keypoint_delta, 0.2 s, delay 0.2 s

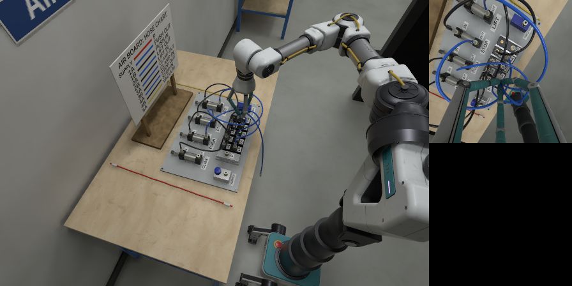R 106 786 683, 0 100 0, 94 0 -33, 4, tips 0 -8 199, 7 5 200, -7 4 201. Base. Camera 1841, 0 83 56, 100 1 0

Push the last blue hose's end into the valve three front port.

R495554501503500500495500503t500508497i489492495m512493495 B500500500
